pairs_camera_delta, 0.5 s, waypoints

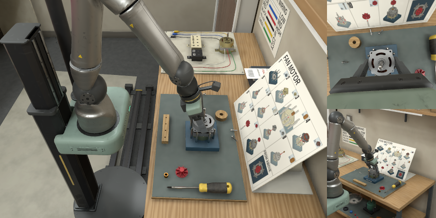R 141 43 960, 39 68 62, -5 69 -72, 72. Base. Camera 802, -2 -72 -69

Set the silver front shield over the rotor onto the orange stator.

position x=+0 y=+4 z=+4 grip=+10 | base forward=+0 left=+0 turn_left=+0.0
